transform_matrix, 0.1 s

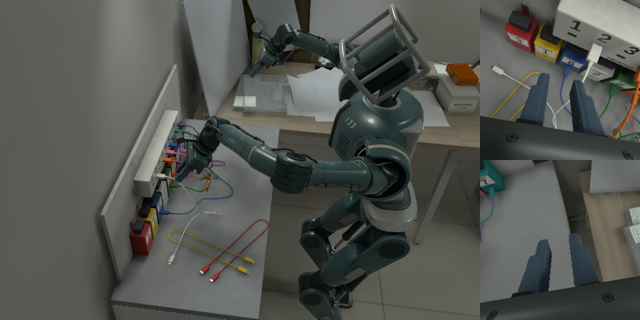R 461 -408 260, 57 -1 -82, 0 -100 1, 22. L 618 202 237, 56 11 -82, 19 -98 0, 25. Base. Camera 318 1189 1175, 9 -75 -65, -99 -13 2
right matrix: 0.820 -0.001 0.572 0.461 0.004 -1.000 -0.006 -0.408 0.572 0.007 -0.820 0.260; gripper: 0.022
left matrix: 0.804 0.192 0.563 0.618 0.157 -0.981 0.110 0.202 0.574 0.000 -0.819 0.237; gripper: 0.025
base: 0.000 0.000 0.000

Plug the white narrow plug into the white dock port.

right matrix: 0.820 -0.001 0.572 0.461 0.004 -1.000 -0.007 -0.409 0.572 0.008 -0.820 0.260
left matrix: 0.770 0.352 0.533 0.601 0.288 -0.936 0.202 0.232 0.570 -0.002 -0.822 0.232
